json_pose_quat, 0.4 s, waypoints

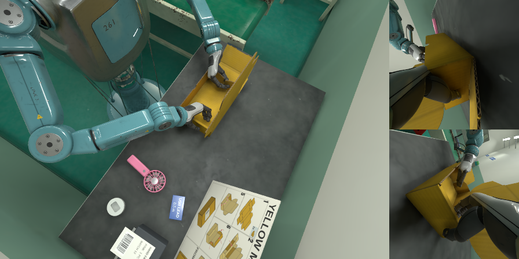R 538 -101 854, 48 1 -88, 12 99 8, 36, tips 15 22 124, 22 74 126, 4 72 126. L 539 115 839, 84 0 -54, -1 100 -1, 0, tips 14 -42 125, 21 -53 125, 9 -54 126. Base. Camera 634 -367 1581, -14 30 -94, 86 51 4
{"right": {"position": [0.538, -0.101, 0.854], "rotation": [0.244, 0.066, 0.967, 0.023], "gripper": 0.036, "thumb": [0.015, 0.022, 0.124], "index": [0.022, 0.074, 0.126], "middle": [0.004, 0.072, 0.126]}, "left": {"position": [0.539, 0.115, 0.839], "rotation": [0.482, -0.007, 0.876, -0.001], "gripper": 0.000, "thumb": [0.014, -0.042, 0.125], "index": [0.021, -0.053, 0.125], "middle": [0.009, -0.054, 0.126]}, "base": [0.000, 0.000, 0.000]}

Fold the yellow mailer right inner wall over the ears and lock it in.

{"right": {"position": [0.539, -0.102, 0.849], "rotation": [0.243, 0.064, 0.968, 0.016], "gripper": 0.032, "thumb": [0.015, 0.025, 0.124], "index": [0.022, 0.072, 0.125], "middle": [0.004, 0.067, 0.126]}, "left": {"position": [0.538, 0.117, 0.825], "rotation": [0.509, -0.002, 0.861, 0.000], "thumb": [0.019, -0.076, 0.106], "index": [0.019, -0.033, 0.115], "middle": [0.005, -0.040, 0.118]}}
